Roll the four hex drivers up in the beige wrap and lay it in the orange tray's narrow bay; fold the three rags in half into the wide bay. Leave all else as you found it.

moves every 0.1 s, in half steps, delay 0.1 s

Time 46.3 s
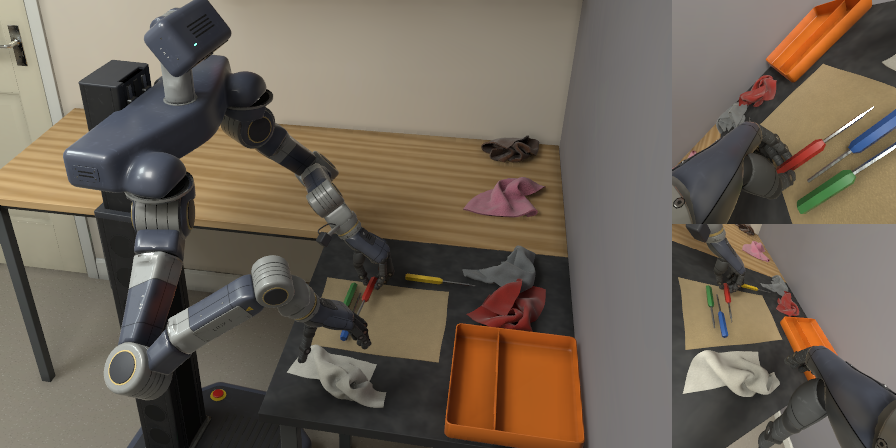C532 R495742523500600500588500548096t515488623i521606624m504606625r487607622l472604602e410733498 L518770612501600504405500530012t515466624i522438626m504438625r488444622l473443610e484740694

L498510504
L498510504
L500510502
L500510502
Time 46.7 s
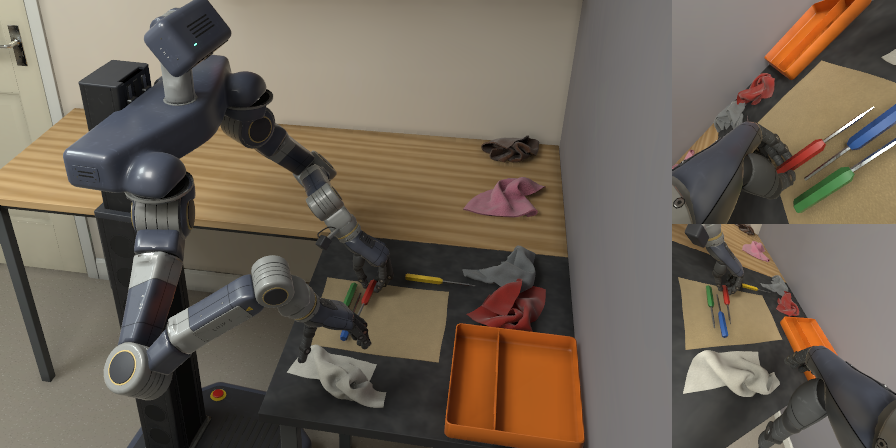C532 R495742523500600500588500548096t515488623i521606624m504606625r487607622l472604602e410733498 L518773612501600504405500530012t515466624i522438626m504438625r488444622l473443610e482741694

L498510502
L498510502e500494504
Le502494504
hold
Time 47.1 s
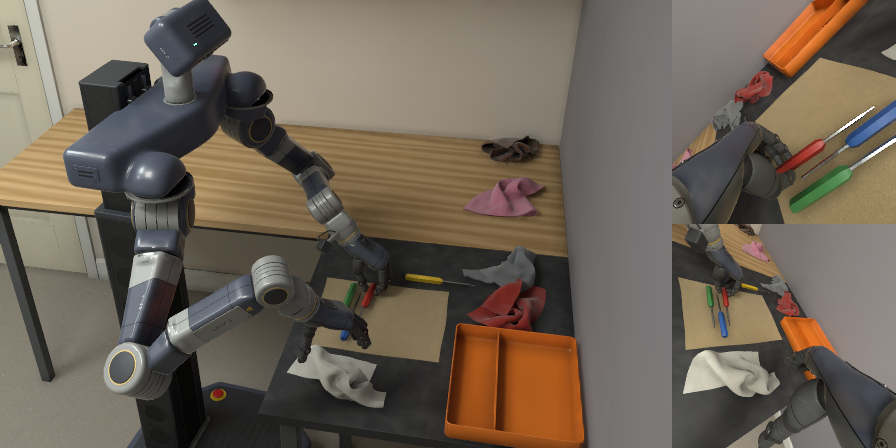C532 R495742523500600500588500548096t515488623i521606624m504606625r487607622l472604602e410732498 L518775612501600504405500530012t515466624i522438626m504438625r488444622l473443610e482740695

hold
hold
Lt501490497i499508498m500504499
Lt500501500i500501500m500501500
L500500500t500501500i500498500m500498500r500498500l500498500
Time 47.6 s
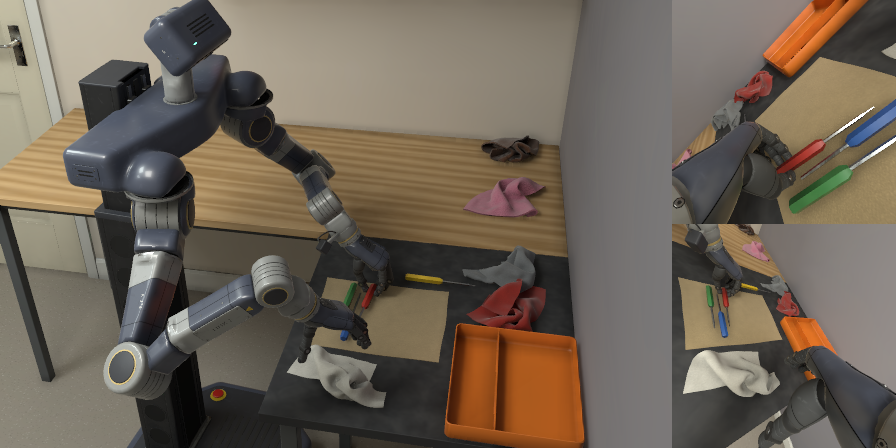C532 R495742523500600500588500548096t515488623i521606624m504606625r487607622l472604602e409732499 L518775612501600504405500530013t515466624i522438626m504438625r488444622l473443610e482740695

Lt500502500i500497500m500497500r500497500l500497500
Lt500503500i500496500m500496500r500495500l500495500
Lt500506500i500495500m500495500r500490500l500491500
Lt500505500i500497500m500498500r500491500l500490500
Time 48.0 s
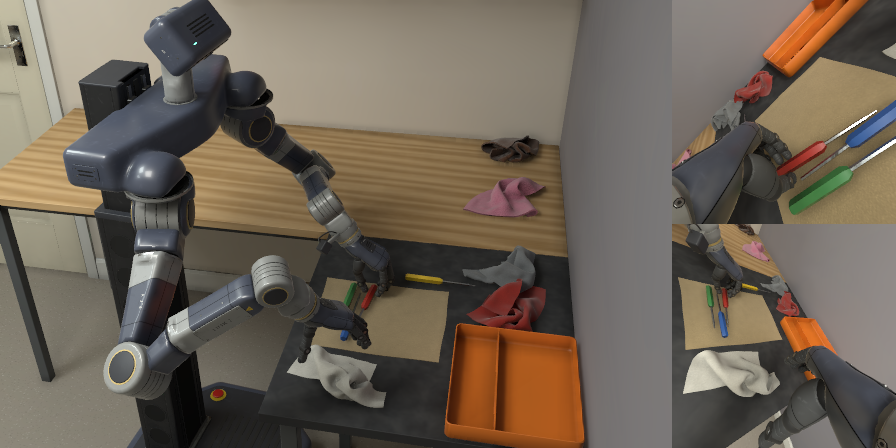C532 R495742523500600500588500548096t515488623i521606624m504606625r487607622l472604602e409732499 L518775612501600504405500530021t515470625i522434626m504434625r488440622l473438610e482740695

hold
hold
Li499501499
hold
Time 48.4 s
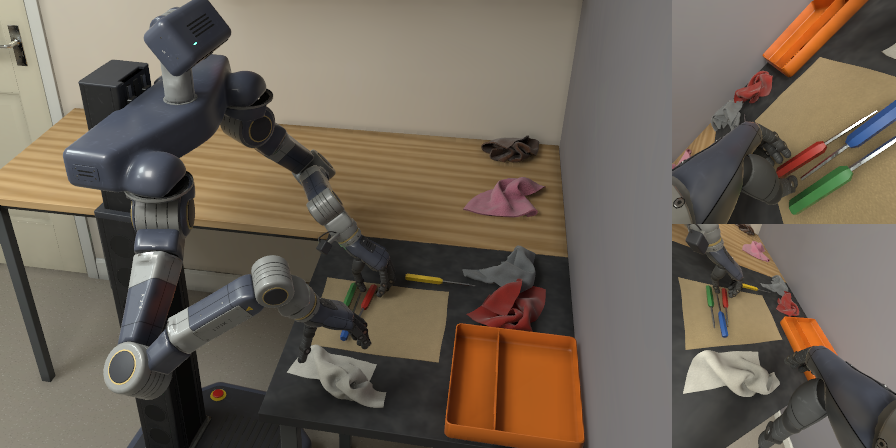C532 R495742523500600500588500548096t515488623i521606624m504606625r487607622l472604602e409732499 L518775612501600504405500530026t515474624i521433626m504433625r488432622l473430610e482740695

L500498502
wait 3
L500486500t500502500i500497500m500498500r500498500l500498500
L500472500
L500468500t500502500m500498500
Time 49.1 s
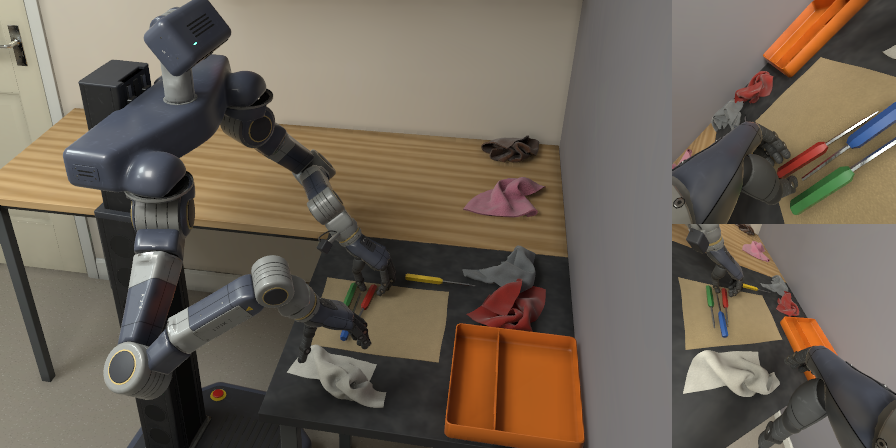C532 R495742523500600500588500548096t515488623i521606624m504606625r487607622l472604602e409732499 L518774612501600504405500530027t515474624i521433625m504432625r488432622l473429610e482740695

L500472502
L500476502
L500482502
L502488502500502500500
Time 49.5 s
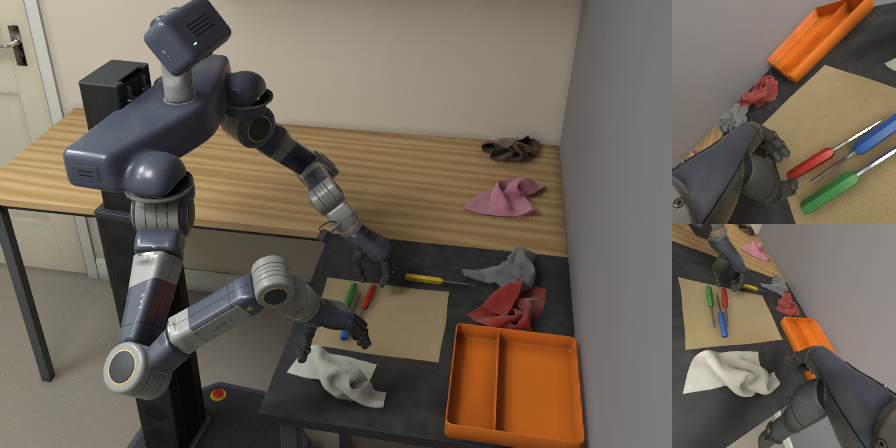C532 R495742523500600500588500548096t515488623i521606624m504606625r487607622l472604602e409732499 L519768612501600504405500530031t515476624i521430625m504430625r488430622l473428610e484739694

L504492502500506500500
L506492504500508500500
L508494507500512500500
L509494509500516500500
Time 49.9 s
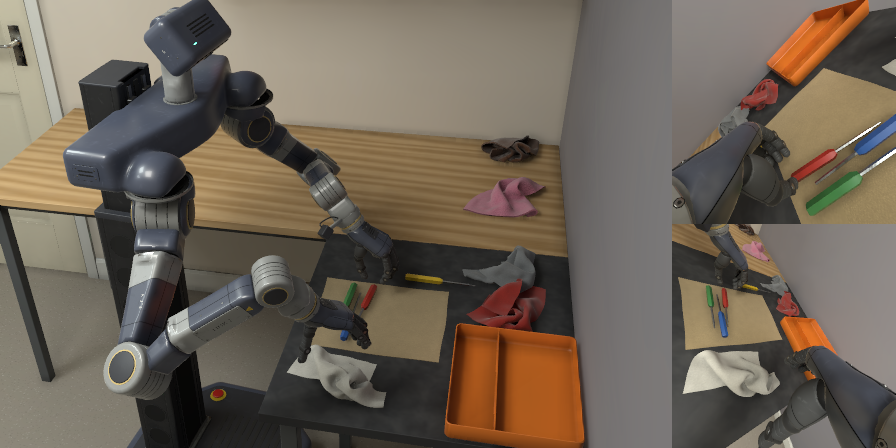C532 R495742523500600500588500548096t515488623i521606624m504606625r487607622l472604602e409732499 L520766613501600504406500533031t515476624i521430625m504430625r488430622l473428610e485738695

L511494509500518500500
L513494509498522500500e500476530
L515496511498524500500
L515496513500528500500
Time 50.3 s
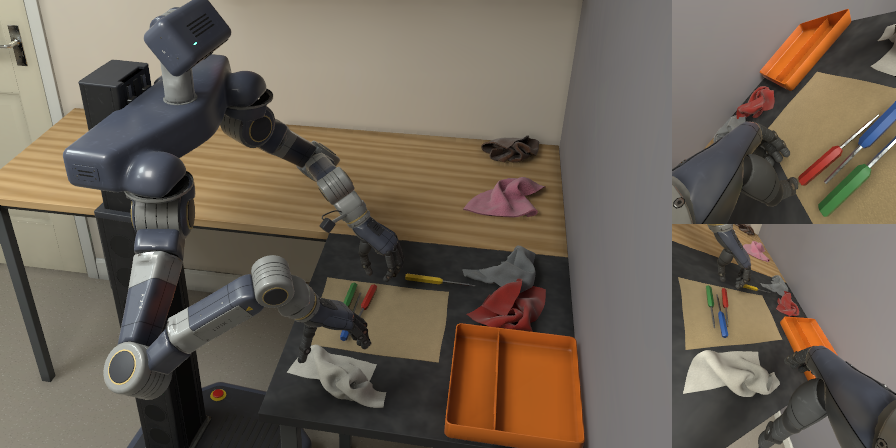C532 R495742523500600500588500548096t515488623i521606624m504606625r487607622l472604602e409733499 L523765614502600504412500547031t515476624i521430625m504430625r488430622l473428610e485734700

L515496513500530500500
L517496513500532500500
L517496513500532500500
L519496513498534500500
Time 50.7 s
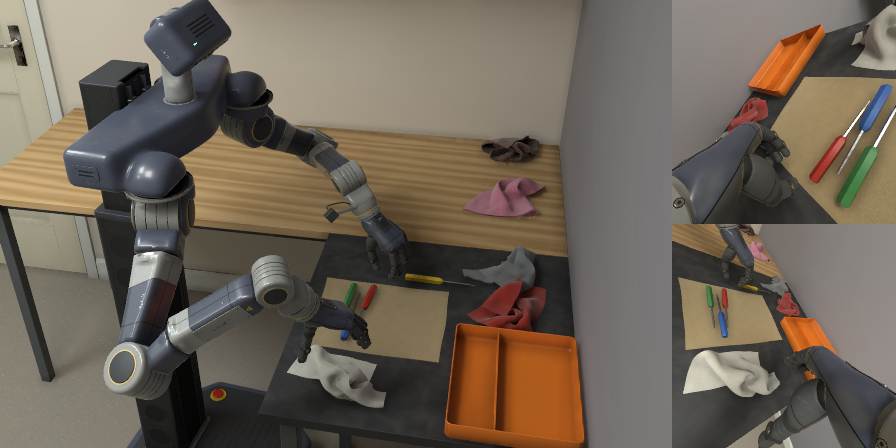C532 R495742523500600500588500548096t515488623i521606624m504606625r487607622l472604602e410733498 L526764617502600504424500565031t515476624i521430625m504430625r488430622l473428610e484728707

L519496513498534500500
L519498513500536500500
L519498513500536500500e513462515
L519496513500536500500
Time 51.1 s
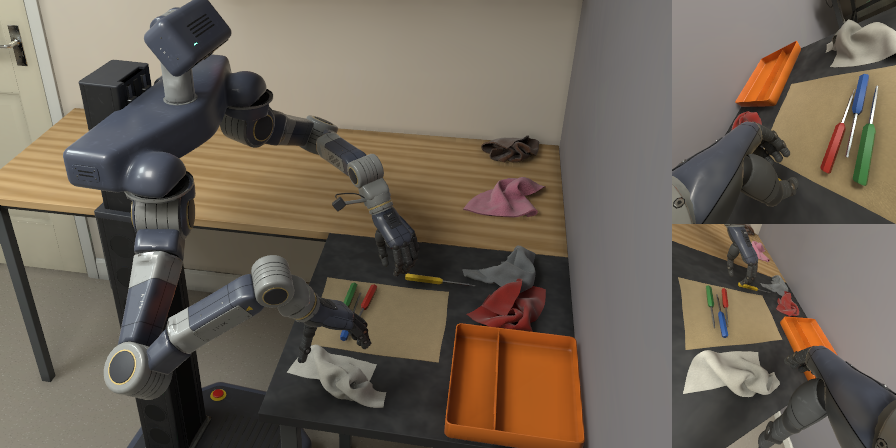C532 R495742523500600500588500548096t515488623i521606624m504606625r487607622l472604602e410733498 L531764620503600503444500583031t515476624i521430625m504430625r488430622l473428610e485721712

L519496513500536500500
L519498513498534500500
L517498511498534500500
L517498509500534500500
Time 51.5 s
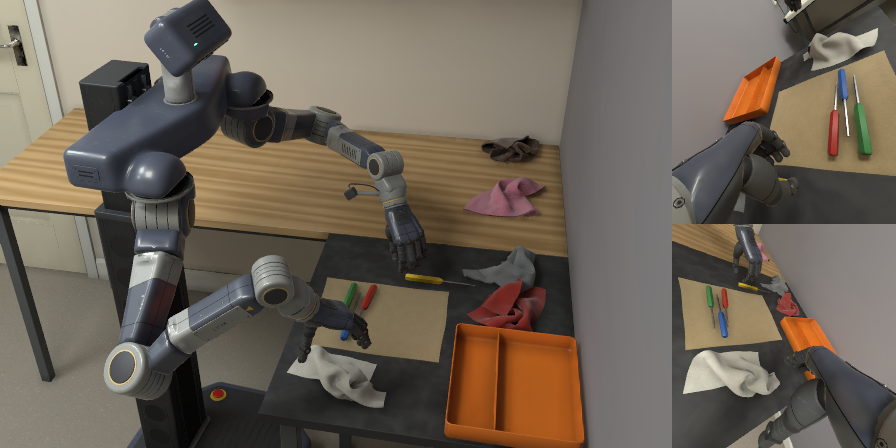C532 R495742523500600500588500548096t515488623i521606624m504606625r487607622l472604602e410733498 L536763622504600501468500595031t515476624i521430625m504430625r488430622l473428610e487715713

L517498509500532500500
L515498509500528500500
L514500507500528500500e519494485
L514504507500528500500e521494484
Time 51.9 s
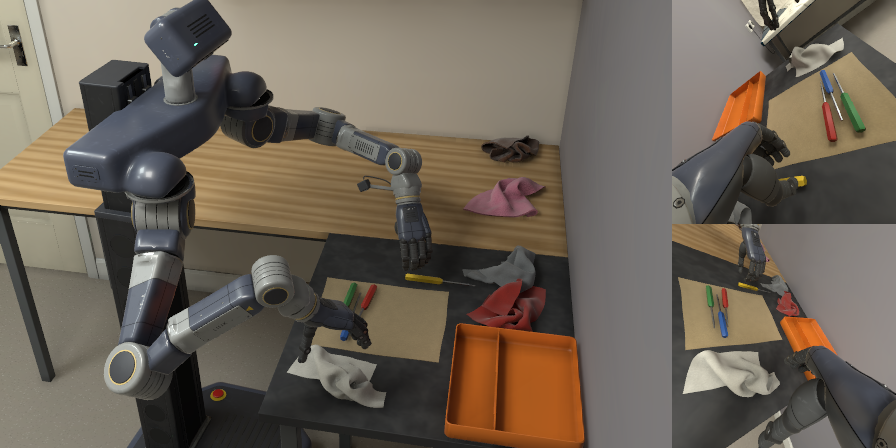C532 R495742523500600500588500548096t515488623i521606624m504606625r487607622l472604602e410733498 L540763624503600500492500600031t515476624i521430625m504430625r488430622l473428610e491715711

L514508507500528500500e521498482
L514514505500528500500
L514520505500526500500
L510522503500520500500
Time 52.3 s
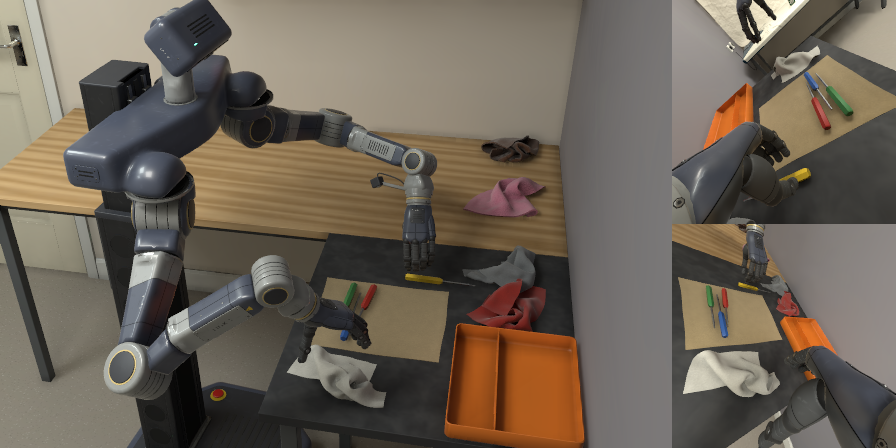C532 R495742524500600500588500548096t515488623i521606624m504606625r487607622l472604602e409733498 L543765626503600499514500599031t515476624i521430625m504430625r488430622l473428610e495714707

L506522502500514500500
L502520502
L500520502
L498520502
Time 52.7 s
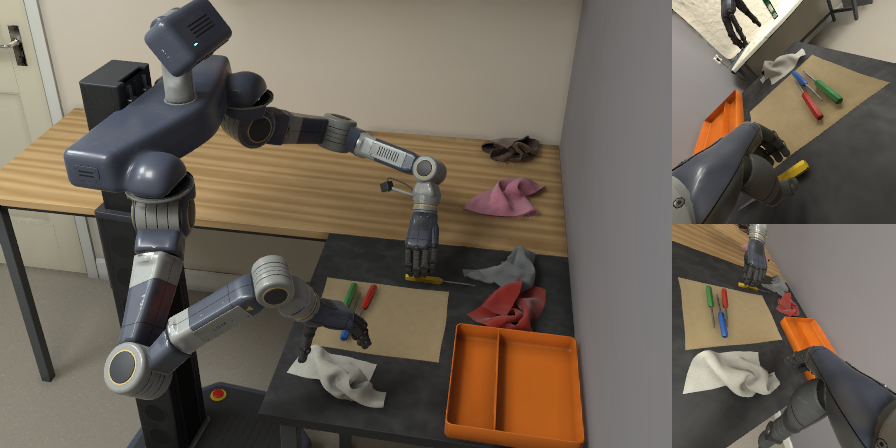C532 R495742523500600500588500548096t515488623i521606624m504606625r487607622l472604602e409733498 L545770626503600499525501597031t515476624i521430625m504430625r488430622l473428610e497716703

L498518500
L498518500
L498518502
L498512502
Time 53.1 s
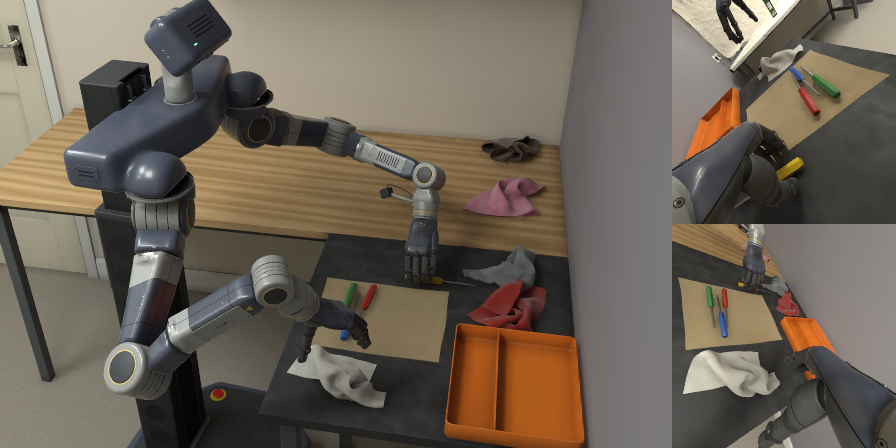C532 R495742524500600500588500548096t515488623i521606624m504606625r487607622l472604602e409733498 L545774626503600499524501597031t515476624i521430625m504430625r488430622l473428610e497718703

Le504494498
hold
hold
Lt500495500i500503500m500505500r500505500l500504500
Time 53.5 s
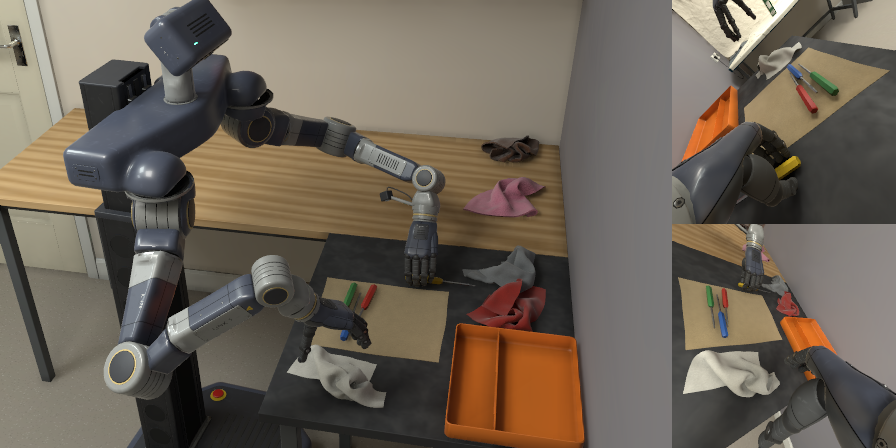C532 R495742524500600500588500548096t515488623i521606624m504606625r487607622l472604602e409732499 L545776626503600499525500597031t515476624i521430625m504430625r488430622l473428610e497718702

Lt500494500i500504500r500506500
Lt500494500i500504500m500505500r500506500l500505500
Lt500495500i500504500m500505500r500506500l500506500
Lt500496500i500504500m500505500r500506500l500506500
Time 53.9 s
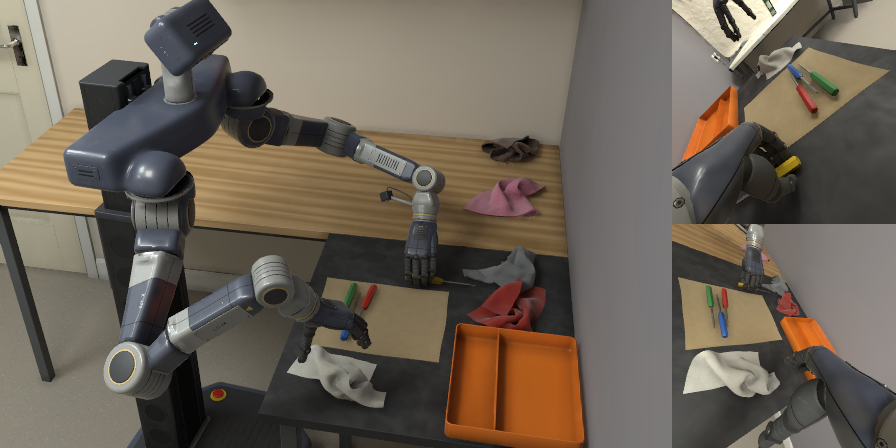C532 R495742524500600500588500548096t515488623i521606624m504606625r487607622l472604602e409733499 L545776626503600499525500597022t515471625i521434625m504435625r488436622l473432610e497718702

Lt500495500i500504500m500506500r500506500l500506499
Lt500500499i500504501m500503500r500506499l500506499
Lt500500499i500504500m500500499r500501499l500506500
Lt500492498i500502499m500502499r500501499l500502500
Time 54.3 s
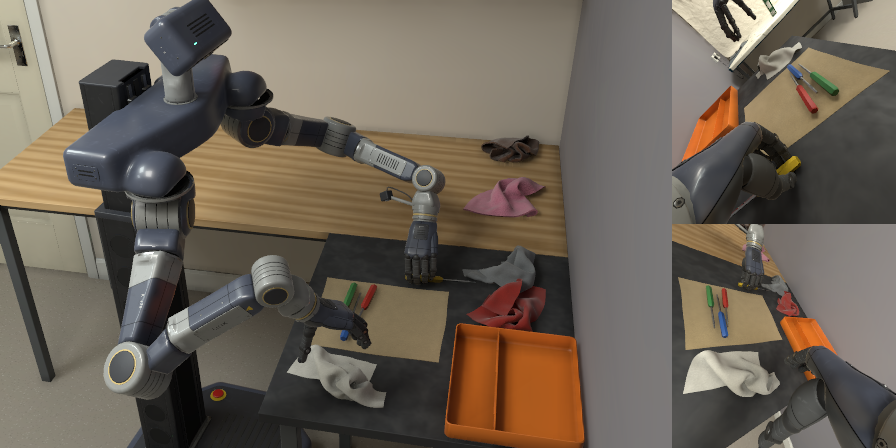C532 R495742523500600500588500548096t515488623i521606624m504606625r487607622l472604602e409732499 L545776626503600499525500597015t515469625i521438626m504440626r487442622l472440609e497718703

Lt501483495i500504497m500504498r500502499
Lt502476493i500508497m500506498r500502499
Lt502478492i500511496m501507497
Lt501479493r501503499
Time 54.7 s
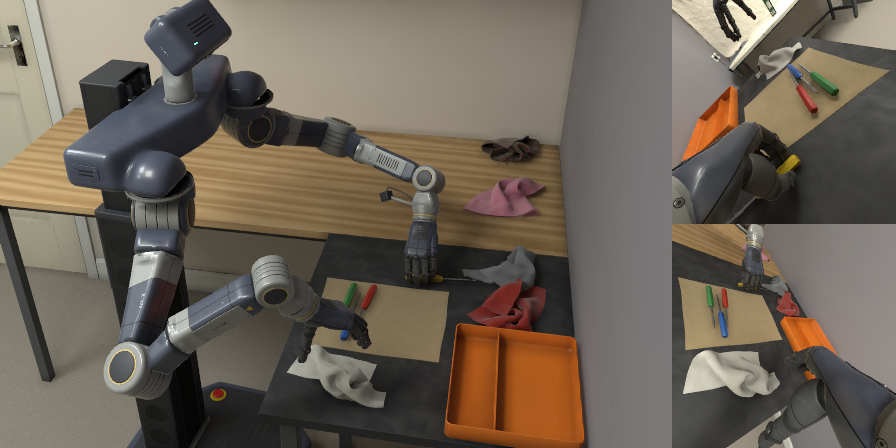C532 R495742523500600500588500548096t515488623i521606624m504606625r487607622l472604602e409732499 L545776626503600499525500597013t516466624i521438625m504440625r487443621l472442609e497718702

Lt500480493i499513496m501508497
Li499512496m500508497r501502499
hold
hold
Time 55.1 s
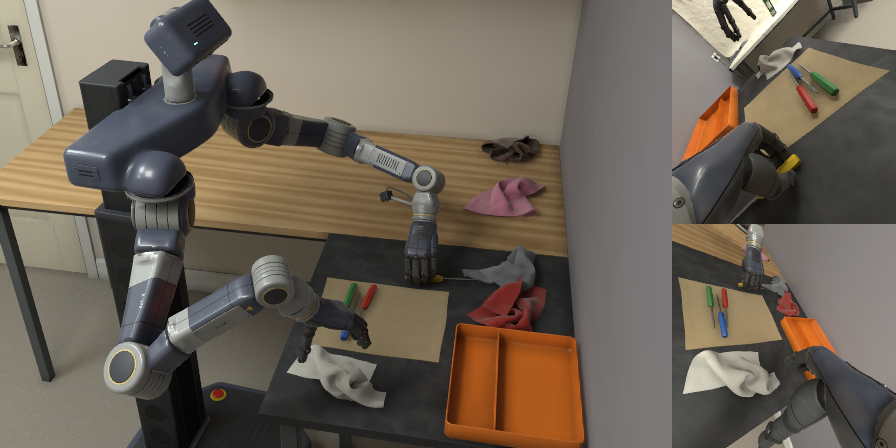C532 R495742523500600500588500548096t515488623i521606624m504606625r487607622l472604602e409732499 L545776626503600499525500597012t516466624i521438625m504440625r488443621l472442609e497718703

L496480500
L494464500
L492458497
L490462495
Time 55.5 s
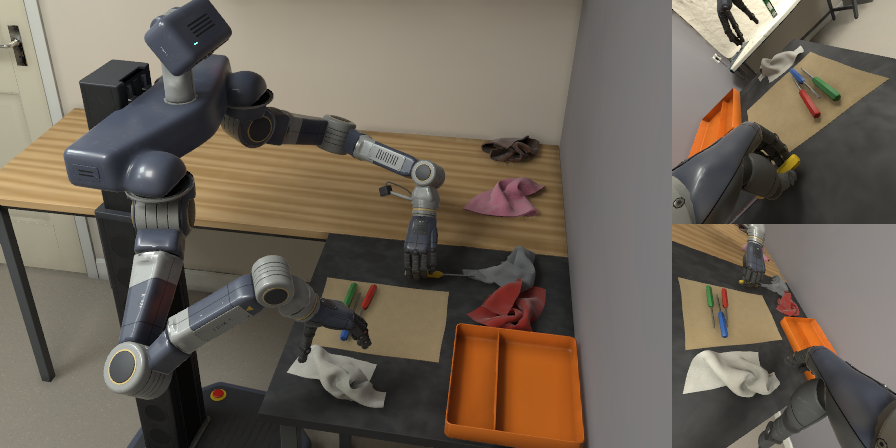C532 R495742524500600500588500548096t515488623i521606624m504606625r487607622l472604602e409732499 L544771626503600499524500597012t516466624i521438625m504440626r488443621l472442609e497717703

L490466495
L488474495
L487480491500498500500
L487484489500494500500e502488506
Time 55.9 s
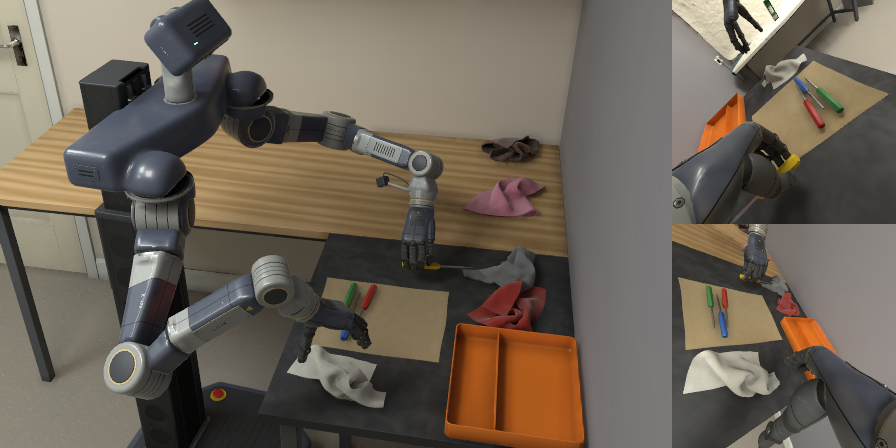C532 R495742523500600500588500548096t515488623i521606624m504606625r487607622l472604602e409732499 L542765625503600499524500597012t516466624i521438625m504440626r488443621l472442609e497715705

L485486487500490498500
L481486483500484498500
L480486478500478500500
L478488474500476500500t499480493r500501500
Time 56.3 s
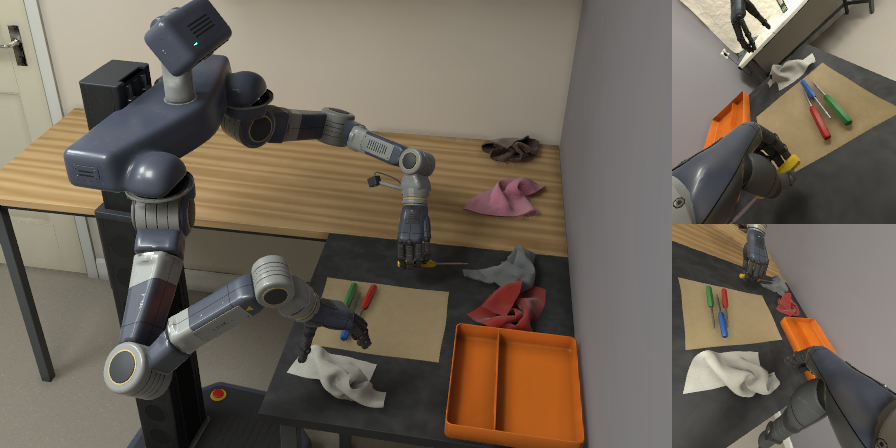C532 R495742524500600500588500548096t515488623i521606624m504606625r487607622l472604602e409733498 L539762621504600499514500599012t516466624i521438625m504440626r488443621l472442609e496713706

L476490472500472498500
L476490470500468498500
L476490468500466498500e504488502
L475492464500464498500e510486497
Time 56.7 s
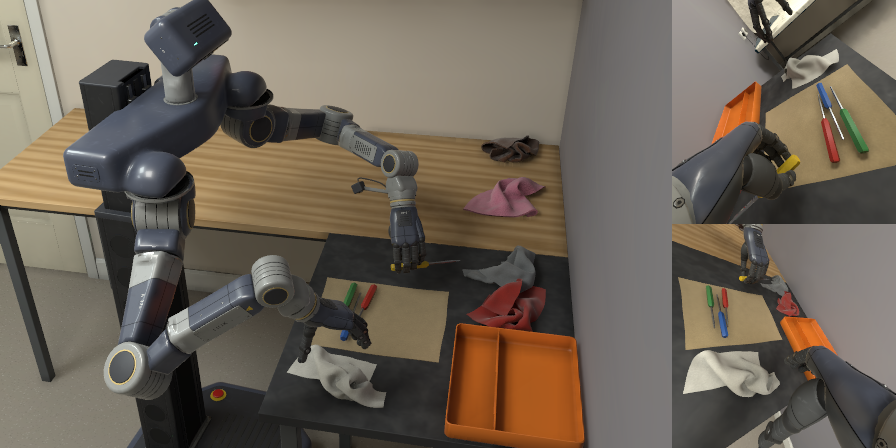C532 R495742523500600500588500548096t515488623i521606624m504606625r487607622l472604602e409733498 L534760615504600501492499600012t516466624i521438625m504440626r488443621l472442609e495712708

L473492462498464498500e513492491
L473494462498464500500e515500483
L475496462500462500500
L475496462500462500500
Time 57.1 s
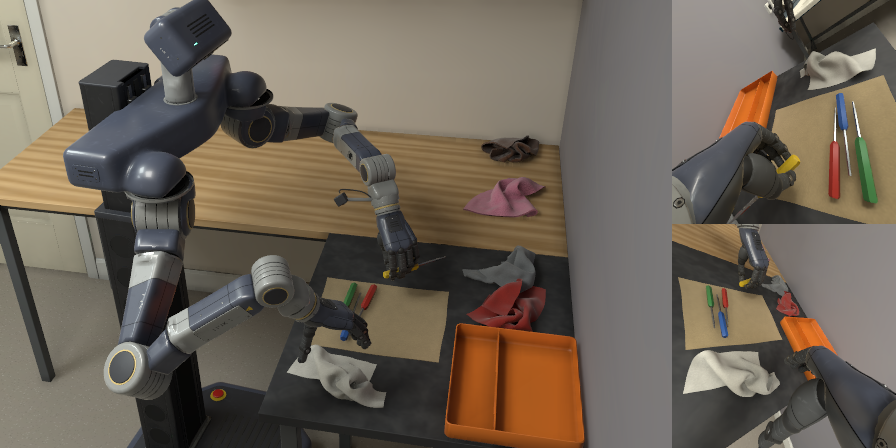C532 R495742523500600500588500548096t515488623i521606624m504606625r487607622l472604602e410733498 L529759606505600502465500594012t516466624i521438625m504440626r488443621l472442609e498710706

L477496460500464500500
L479496460500466498500t499480493m501509496r500502499
L479500460500468498500
L479504460500470500500
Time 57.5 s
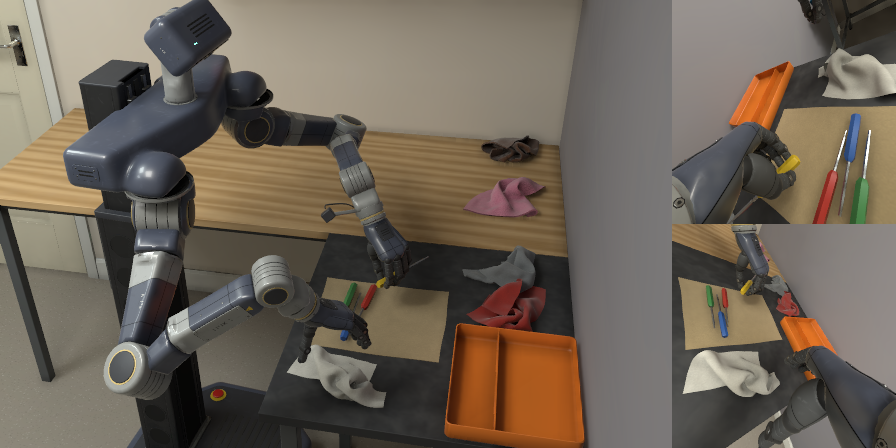C532 R495742523500600500588500548096t515488623i521606624m504606625r487607622l472604602e409733499 L524758597505600504442500581012t516466624i521438625m504440626r488443621l472442609e503715697

L479508460498468500500e523520436
L479512458498468498500
L479516454500468500500
L480520452500468500500
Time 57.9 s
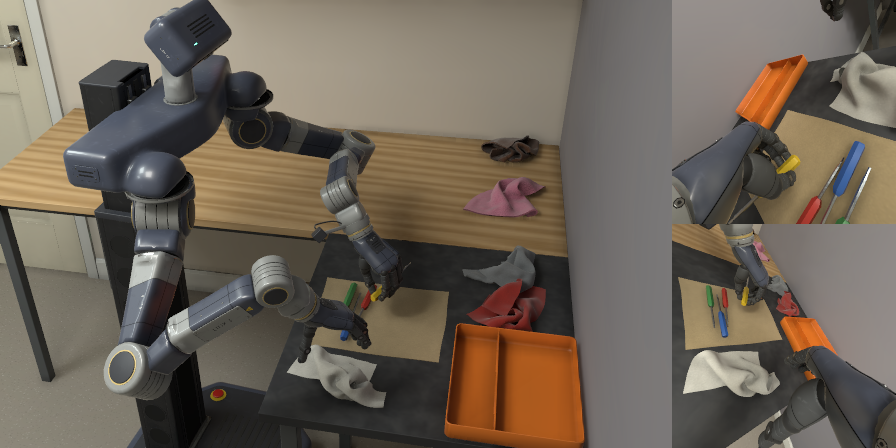C532 R495742523500600500588500548096t515488623i521606624m504606625r487607622l472604602e409733498 L520760588504600504424500565012t515466624i521438625m505440626r488443621l472442609e508720683

L480524452500468500500
L478526452500468500500e503518414
L478526450500468500500e499514414
L480524452500470498500e494514419
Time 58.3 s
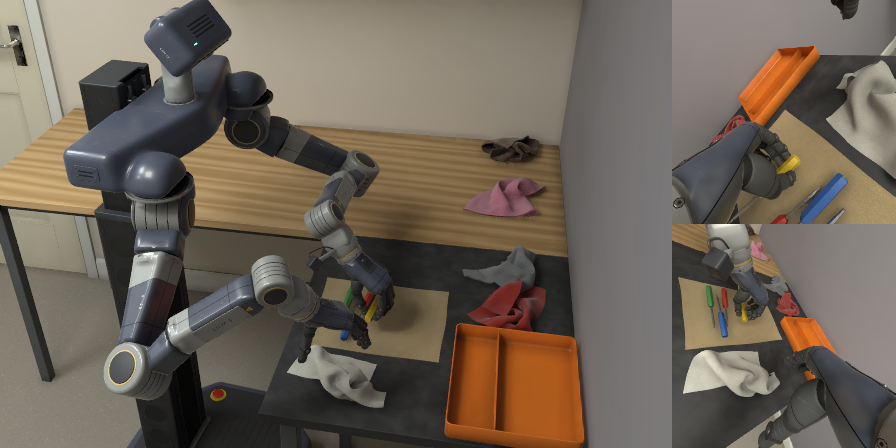C532 R495742523500600500588500548096t515488623i521606624m504606625r487607622l472604602e409732498 L516766577502600505410500544012t515466624i521438625m505440626r488443621l472442609e509725665

L486516471500482498500
hold
hold
hold
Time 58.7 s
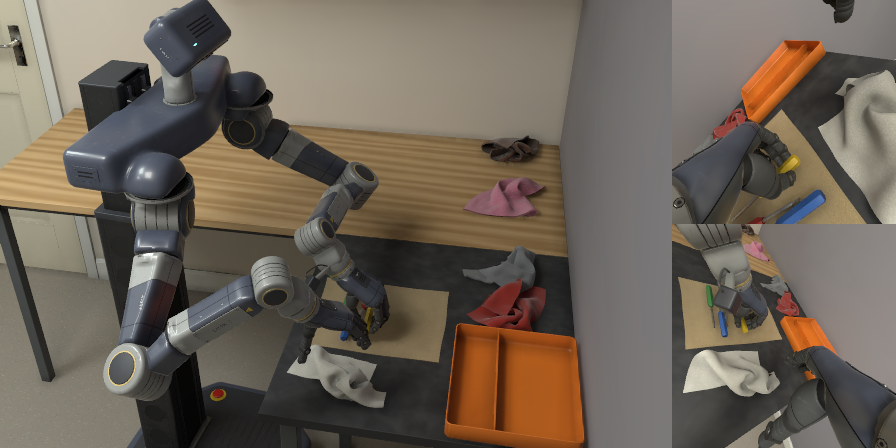C532 R494742523500600500588500548096t515488623i521606624m504606625r487607622l472604602e409733498 L514769571502600506406500534012t515466624i521438625m505440626r488443621l472442609e508727653

L498504502
L498508502500502500500
L498510502
L500510504498502502500
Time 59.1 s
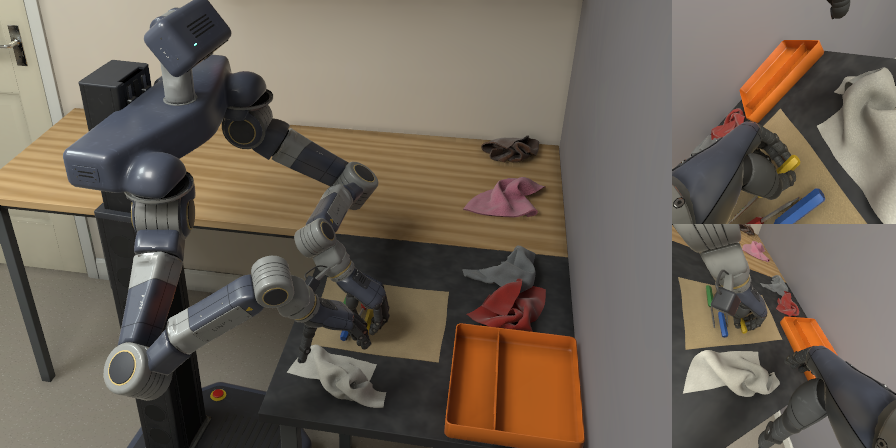C532 R495742523500600500588500548096t515488623i521606624m504606625r487607622l472604602e409733498 L513770572502600506406500534012t515466624i521438625m505440626r488443621l472442609e508727654

L500510504498504502500
L498510504
L496510504500502500500
L498510502500502500500
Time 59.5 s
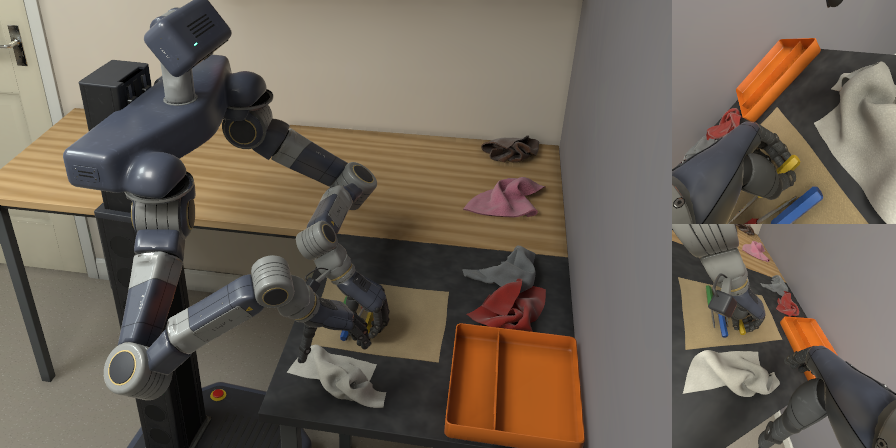C532 R495742523500600500588500548096t515488623i521606624m504606625r487607622l472604602e409733498 L513773572502600505407500536012t515466624i521438625m505440626r488443621l472442609e507729655

L498510502500504500500
L498508504
L498504504
hold
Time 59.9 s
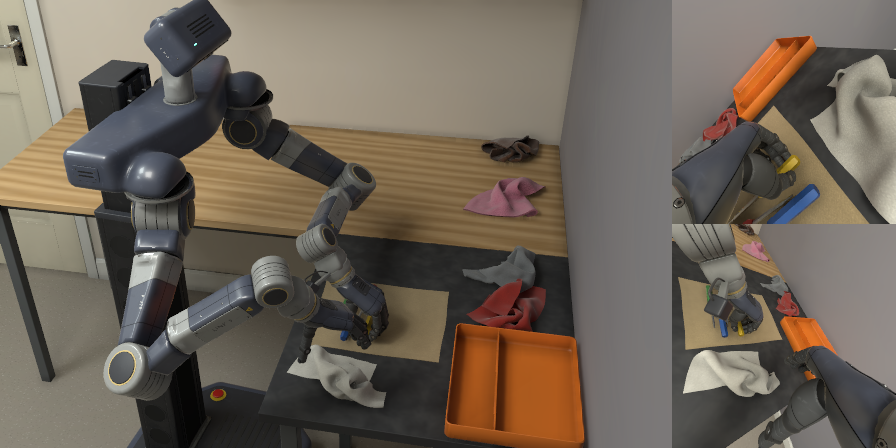C532 R495742523500600500588500548096t515488623i521606624m504606625r487607622l472604602e409733498 L513775572502600505408500538012t515466624i521438625m505440626r488443621l472442609e507730656

Lt499481493m500510495r500501500
hold
L500500502t499485495i500508497m500507496
Lt500495499i500503499m500502499r500501500
L502498502t500501500i500499500m500499500r500499500l500499500
